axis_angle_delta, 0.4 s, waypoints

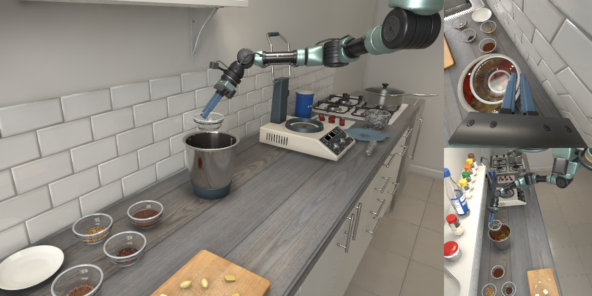R 527 -342 258, 63 19 -75, 20 -98 -8, 7. Camera 623 750 575, -13 -92 -38, -99 14 0

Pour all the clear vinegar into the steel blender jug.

position: 0.3 -0.1 0.3; rotation: -0.87 -0.19 0.45 3.3; gripper: 0.0
